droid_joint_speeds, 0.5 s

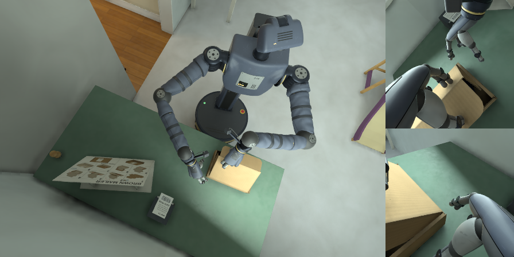R joints 79 42 -87 81 97 -46 25, 622 -127 886, -24 41 -88, 94 33 -10, 96, tips 15 -12 123, 24 106 124, 6 106 125, -10 40 66, -22 39 59. L joints 85 18 -75 97 63 -88 53, 532 -23 979, -15 6 -99, -91 37 16, 66, tips 15 -6 124, 23 -87 126, 7 -87 125, -10 -41 66, -21 -39 60. Torso joints 637. Base. Camera 719 -231 1981, -29 -1 -96, -22 97 5

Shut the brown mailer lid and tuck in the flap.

[0.00, 0.00, 0.00, -0.01, 0.00, 0.00, 0.00, 0.00, 0.000, 0.000, 0.000, 0.000, 0.000, 0.000, 0.000, 0.000, 0.000, 0.000, 0.000, 0.000, 0.000, 0.000, 0.000, 0.00, 0.00, 0.00, 0.00, 0.00, 0.00, 0.00, 0.44, 0.001, -0.018, 0.001, -0.001, 0.011, -0.001, 0.001, 0.013, -0.001, 0.000, 0.000, -0.005, 0.001, 0.000, -0.005, 0.000, 0.000, 0.000, 0.000]
